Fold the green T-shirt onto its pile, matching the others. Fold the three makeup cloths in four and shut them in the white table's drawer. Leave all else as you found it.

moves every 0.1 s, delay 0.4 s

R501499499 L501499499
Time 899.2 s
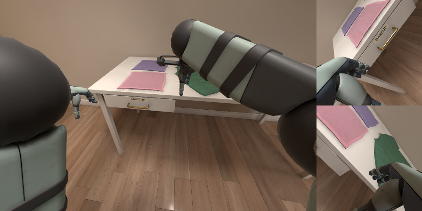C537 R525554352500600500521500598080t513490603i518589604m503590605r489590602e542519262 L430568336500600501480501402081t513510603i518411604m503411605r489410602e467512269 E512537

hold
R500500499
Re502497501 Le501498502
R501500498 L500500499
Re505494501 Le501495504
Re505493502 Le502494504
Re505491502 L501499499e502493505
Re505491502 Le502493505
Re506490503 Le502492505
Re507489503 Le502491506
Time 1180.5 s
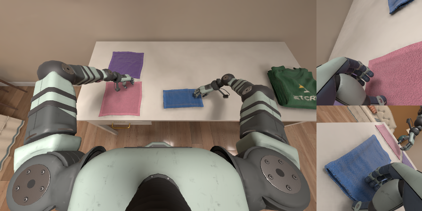C566 R575679347493600500400493495040t513513604i518566605m503566605r489566602e590593297 L448672367500600500424500435041t513487604i518434605m503434605r490434602e420572306 E500566

Rm500500501
hold
hold
R499502497t500503500i500497500m500498500r500496500
R497502497t500505500i500495500m500495500r500495500
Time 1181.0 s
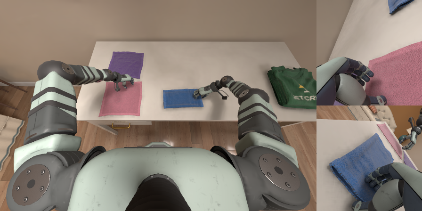C566 R576682346493600500400493495040t513513604i517566605m503566604r489566602e590595296 L448672367500600500424500435041t513487604i518434605m503434605r490434602e420572306 E500566

R496502497r500495500
R497502497t500504500i500495500m500496500r500495500
R498502497t500504500i500495500m500496500r500495500
R498502497m500496501r500495500
R498502497t500504500i500495500r500494500
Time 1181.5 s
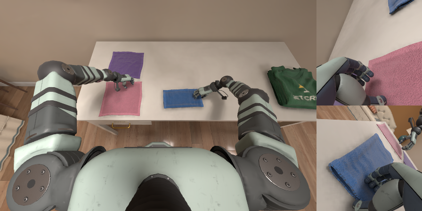C566 R575682346492600500400492495033t513516604i517562605m503562605r489562602e590595297 L448672367500600500424500435041t513487604i518434605m503434605r490434602e420572306 E500566

R498502497t500504500i500495500m500496501r500494500
R497502497t500504500m500496500r500494500
Rt500504500i500495500m500496500r500494500
R498503497t500504500i500495500m500496500r500494500
R498503497t500505500m500496501r500494499
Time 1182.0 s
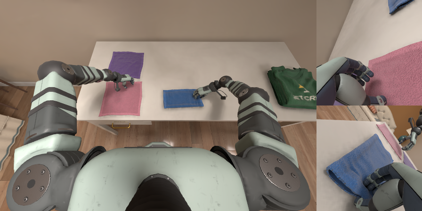C566 R573681346492600500400492495022t513521604i517556605m503556605r489554603e590594297 L448672367500600500424500435041t513487604i518434605m503434605r490434602e420572306 E500566

Rt500505500i500495500m500496501r500493499
R500503498t500506500i500495500m500496501r500494499
Rt500506500i500495500m500495500r500495500
Rt499507500i500494500m500495500r500495500
Rt499507499i500493499m500499499r500495500
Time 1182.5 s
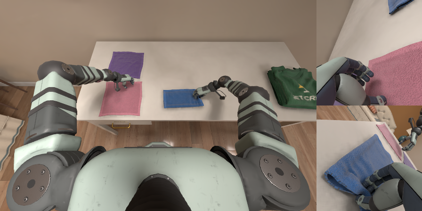C566 R572681346492600500400492495013t513525605i517551605m503551605r489547602e589593298 L448672367500600500424500435041t513487604i518434605m503434605r490434602e420572307 E500566

Rt499509499i500495499
Rt500512496i500492497m500496498r501499500
Rt502523491i499485494m500492498
Rt504532483i498478490m501489496
Rt504533481i498477489m501489495
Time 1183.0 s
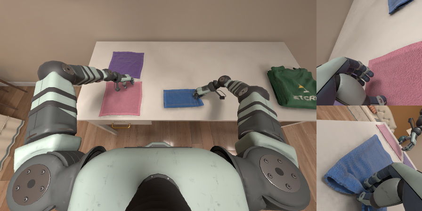C566 R572681347492600500400492495005t513530606i518548607m503549605r489539602e589593298 L448672367500600500424500435041t513487604i518434605m503434605r490434602e420572307 E500566

hold
hold
R500498497499500498500r500499500
R499492497499500497500
R496484497500500497500
R494476498501500496500
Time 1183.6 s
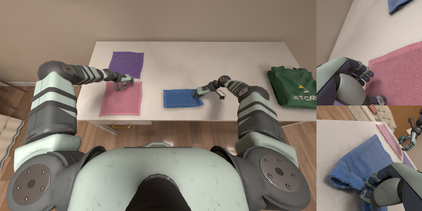C566 R572681347492600500400492495001t513533605i518547606m504546605r490540602e589593298 L448672367500600500424500435041t513487604i518434605m503434605r490434602e420572307 E500566

R491472497500500495500
R488473497500500495500
R485476498500500495500
R483479498500500495500
R481481498500500495500
